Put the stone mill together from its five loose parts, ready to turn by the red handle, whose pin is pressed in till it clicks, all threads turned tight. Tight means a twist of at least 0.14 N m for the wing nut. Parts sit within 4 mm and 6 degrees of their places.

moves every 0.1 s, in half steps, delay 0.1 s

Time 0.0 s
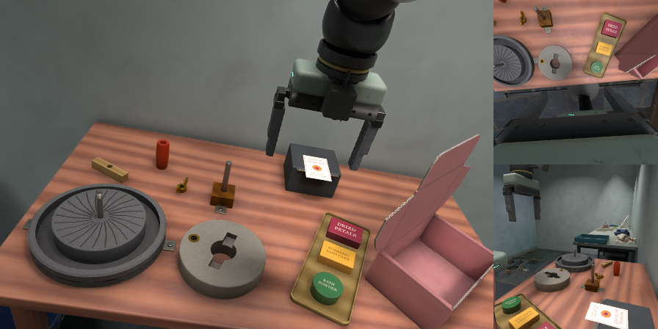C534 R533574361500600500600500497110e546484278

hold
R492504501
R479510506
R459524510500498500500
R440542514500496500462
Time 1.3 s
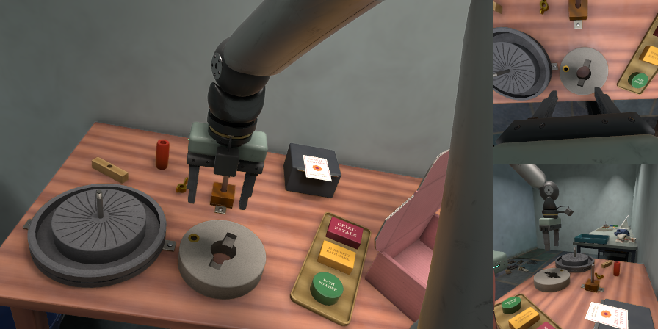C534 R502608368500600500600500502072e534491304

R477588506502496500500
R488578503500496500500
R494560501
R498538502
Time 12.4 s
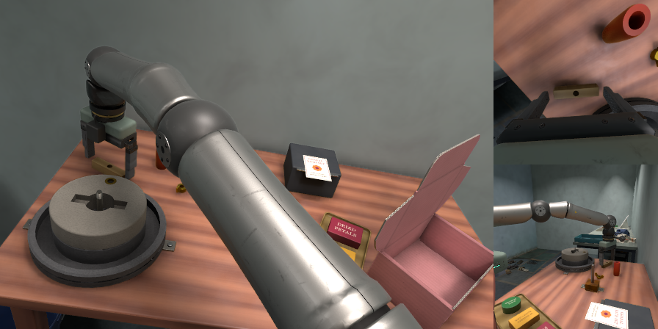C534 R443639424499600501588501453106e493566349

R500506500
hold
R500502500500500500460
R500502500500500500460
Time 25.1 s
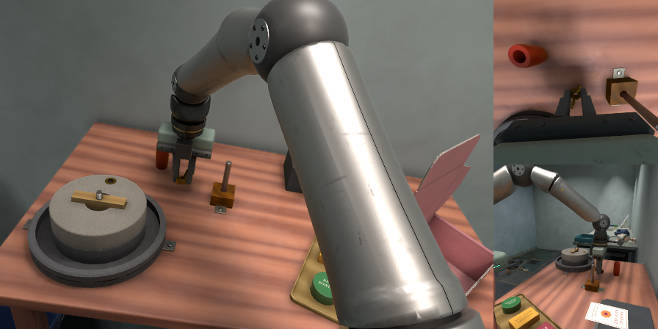C534 R485635418500600500600500494019e515531347

R479440474498536500500
R475446467498536500500
R470452463500536500500
R466458456500536500500
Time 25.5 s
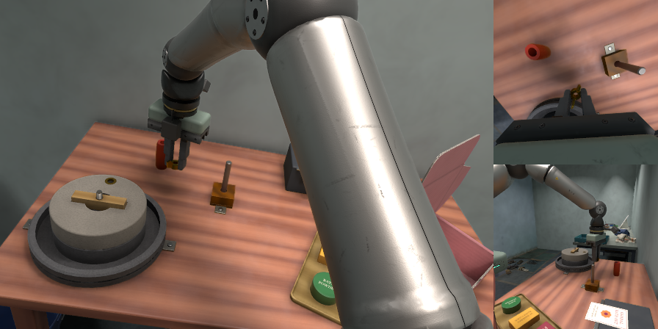C534 R480622412500600500594500467019e513523340

R463462454500536500500
R463466452500536500500
R461470450500534500500
R461474450500534500500
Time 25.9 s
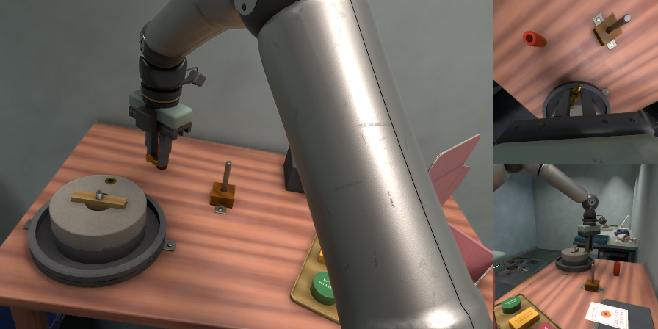C534 R472614402500600500582500442019e509515331

R459478450500536500500
R459482448500536500500
R457484447500536500500
R457488447498536500500
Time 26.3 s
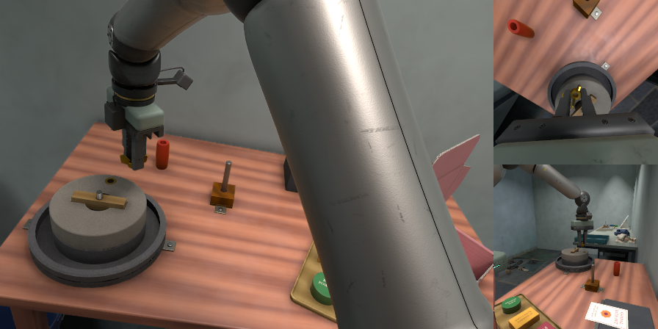C534 R463609390500600500563500423019e505510322

R457496447498534500500
R463506452500532500500
R470512461500528500500
R482518478500518500500
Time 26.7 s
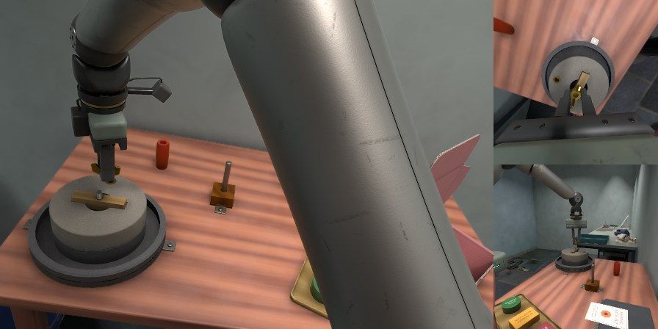C534 R455609379500600500542500409019e501508314

R495520493
R500512500
hold
hold
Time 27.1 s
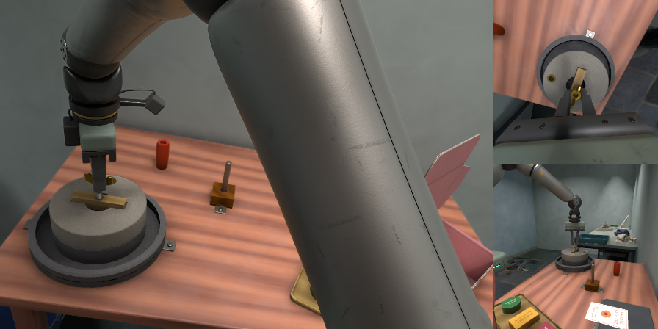C534 R453612377500600500537500407019e499509313

hold
R500508498
R500514498
R500514498500498500500
R502510500
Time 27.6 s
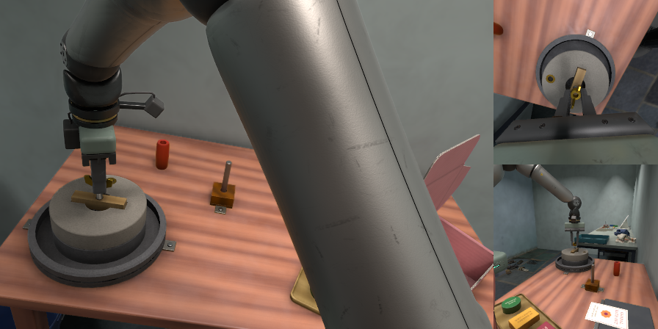C534 R453614377500600500537500407019e498509314

R502508500
R500510502
R500512500
R500512500
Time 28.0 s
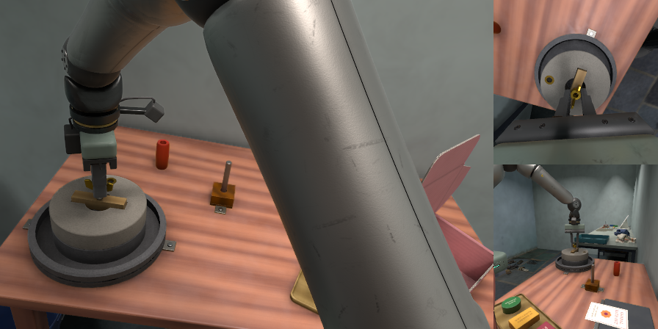C534 R453616377500600500538500407019e498510314

hold
hold
R502502500500546500500
R502504500500594500500
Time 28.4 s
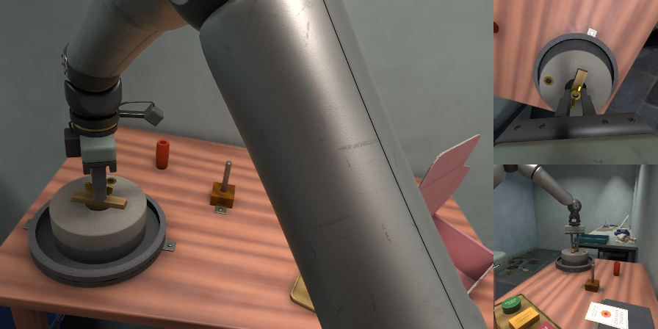C534 R453617377500600500538500407019e497510315

R500502498500610498500
R500504498500604498533
R500502500502564500500
R500502500500522500500
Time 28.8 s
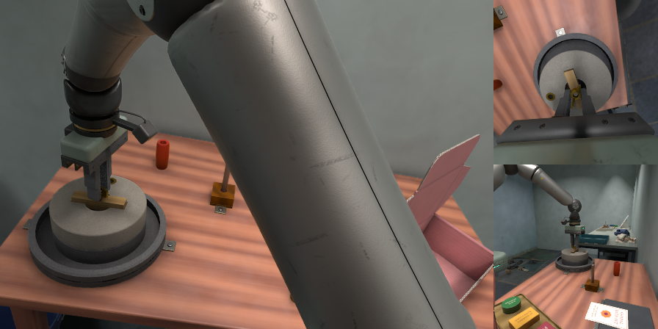C534 R453618377500600500466500406027e492512311

R502500500500504500500
R500500500
hold
hold
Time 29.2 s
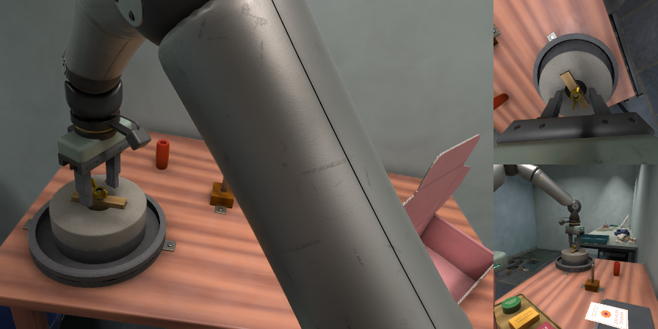C534 R453618377500600500456500410052e492512310

hold
R497498492
R496496483
R511496471500494500500
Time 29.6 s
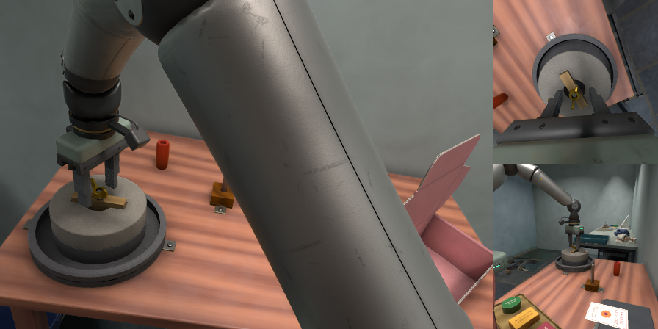C534 R453618376500600500457500410052e492512310

R526500460500488500500
R517500455500486500500
R494500457500486500500
R471500471500488500500
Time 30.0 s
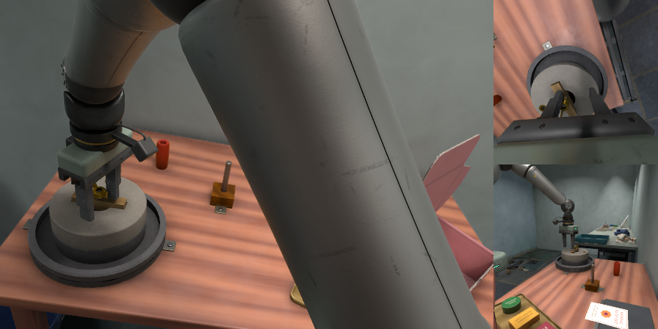C534 R456617368500600501464500407052e495507305

R455500487498488500500
R453502509498486500500
R459502526500486500500
R482500540500486500500
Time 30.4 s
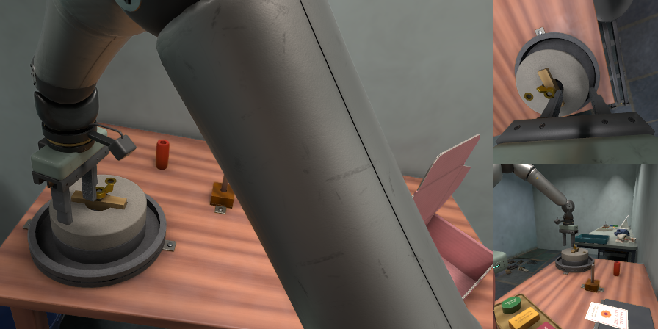C534 R447617366500600500474500404052e492509304

R505500545500486500500
R531502535500486500500
R548500519500486500500
R557500498502486502500
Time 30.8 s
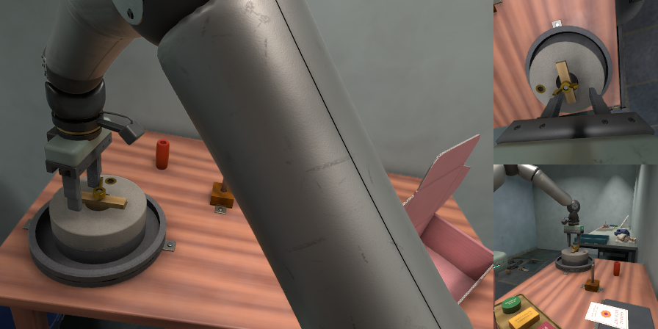C534 R450618374501600500484500401051e491512310

R552500479502488500500
R534500463500488500500
R510500457500486500500
R484500460500486500500
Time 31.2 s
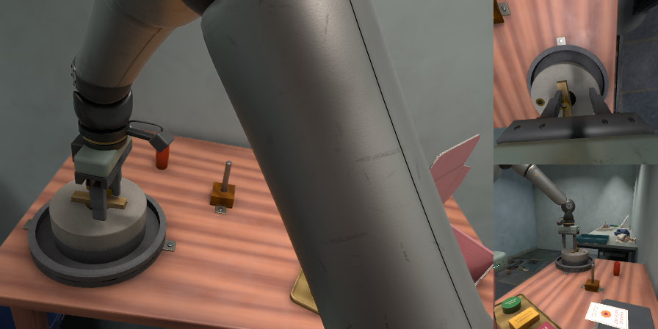C534 R459618369500600500494500400052e498506308

R461500472500486500500
R450502493498486498500
R455502511498488498500
R467500529500486500500
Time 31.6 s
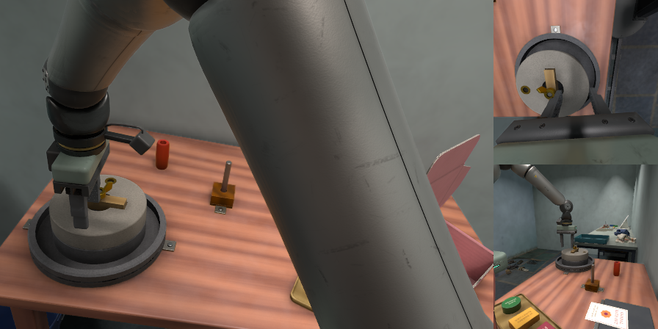C534 R451618365501600500505500400052e496506306

R490500541500486502500
R516500544500486502500
R539500536500486500500
R552500517500488500500
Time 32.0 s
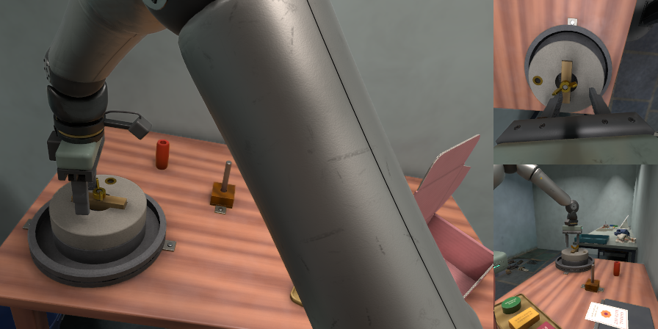C534 R451618373500600500515500401051e494510311

R557500498500488500500
R545500476502486500500
R526500462500486500500
R498500458500486500500
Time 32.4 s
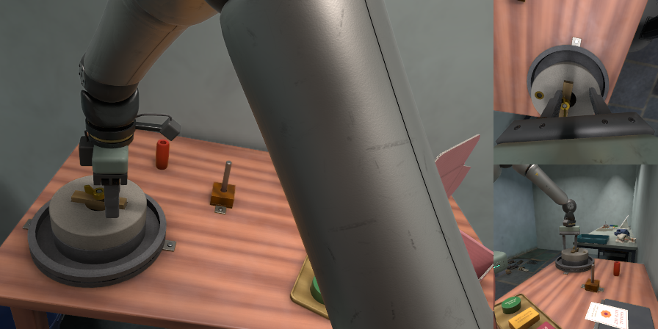C534 R461618371500600500525500403052e500506311

R476500463500486500500
R458500476500486500500
R450502493500488500500
R458502516500488500500
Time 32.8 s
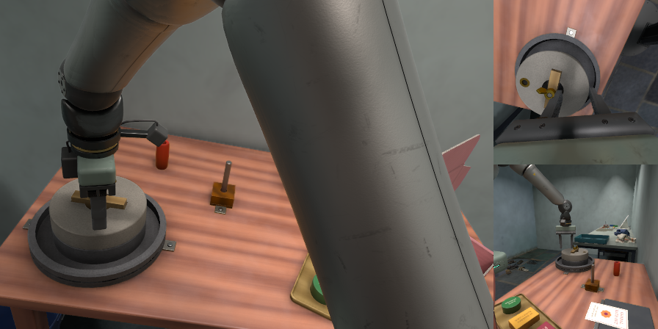C534 R455618365500600500535501406052e500504308

R476502534500486500500
R501500546500486500500
R523500547500486500500
R543500535500486500500
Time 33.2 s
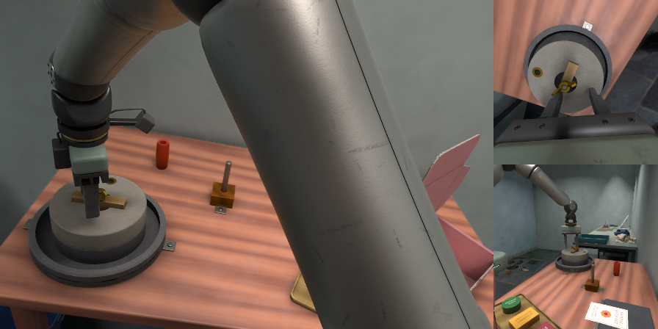C534 R452618372500600500545500410052e497509312

R554500518500488500500
R551500493500488500500
R539500476500486500500
R514500461500486500500
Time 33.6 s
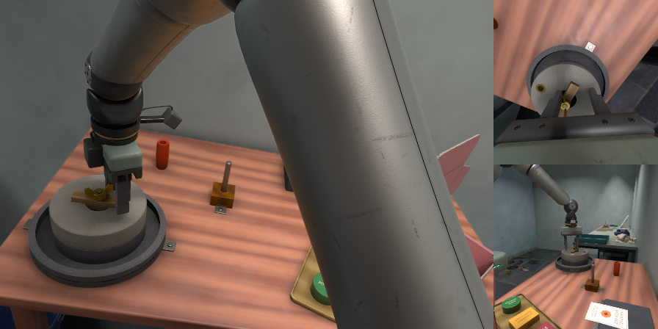C534 R462618374500600500553500415052e503507314

R492500457500486500500
R470500461500486498500
R454500475500486500500
R454502499498486500500
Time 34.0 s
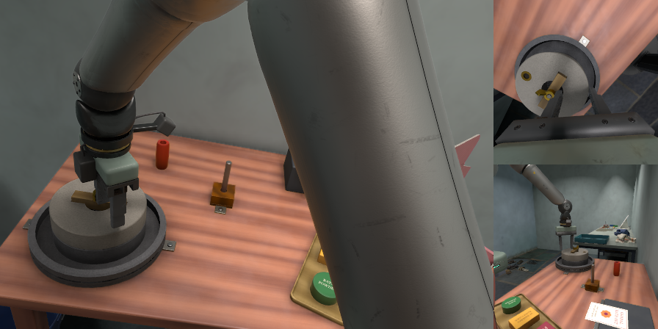C534 R459618366500600501562500422052e504504310

R463502524500488500500
R484502543500488500500
R505500549500486500500
R529500547500486500500
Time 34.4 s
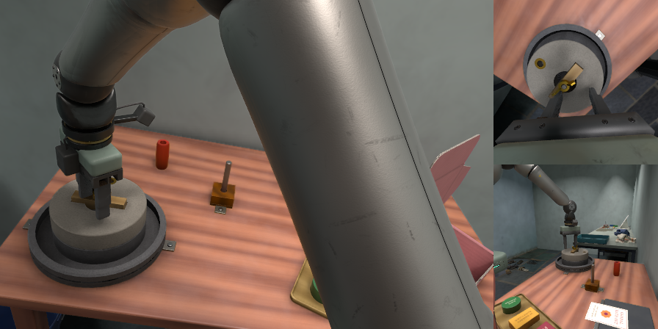C534 R453618372500600500570500428052e500508313

R542500539500488500500
R530500521500492500500
R508500505
R485500490
